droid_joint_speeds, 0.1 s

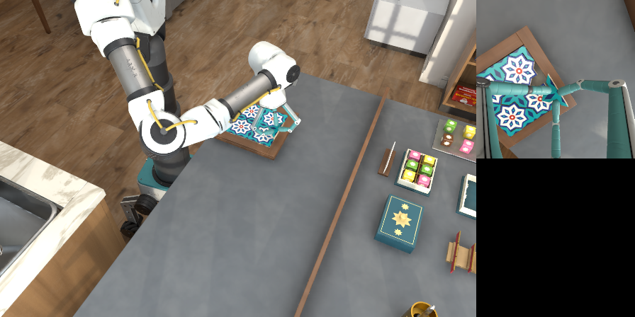R joints 46 40 -60 108 -129 90 -52, 470 -103 44, 18 4 -98, 31 -95 2, 17, tips 0 -16 167, 9 6 167, -16 10 167. Torso joints 479. Base. Camera 598 -956 967, -18 60 -78, 96 29 0

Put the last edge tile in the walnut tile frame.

[0.06, -0.24, -0.07, -0.39, 0.15, 0.13, -0.18, 0.99, 0.000, 0.000, 0.000, 0.000, 0.000, 0.000, 0.000, 0.000, 0.000, 0.000, 0.000, 0.000, 0.00]
